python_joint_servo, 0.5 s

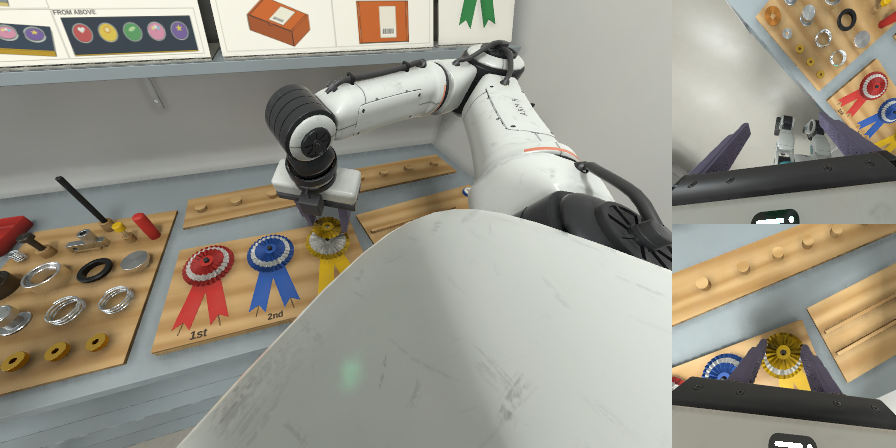R joints 111 65 -101 138 87 -104 137, 342 -317 72, 15 -32 -94, -92 -40 -1, 63. L joints 132 44 -99 103 -55 103 -102, 382 198 248, 0 0 -100, 30 -95 0, 128. Torso joints 284. Base. Head -52 46. Camera 120 -63 414, 43 -55 -72, -78 -62 0
right.servo_j([1.929, 1.132, -1.767, 2.401, 1.517, -1.808, 2.386])
right.gripper.move(0.063)
left.servo_j([2.310, 0.771, -1.724, 1.800, -0.965, 1.804, -1.773])
left.gripper.move(0.128)
torso.move(0.284)
base.move(0.000, 0.000, 0.000)
head.move(-0.902, 0.801)

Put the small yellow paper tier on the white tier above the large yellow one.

right.servo_j([1.902, 1.112, -1.776, 2.408, 1.513, -1.790, 2.433])
right.gripper.move(0.058)
head.move(-0.901, 0.800)
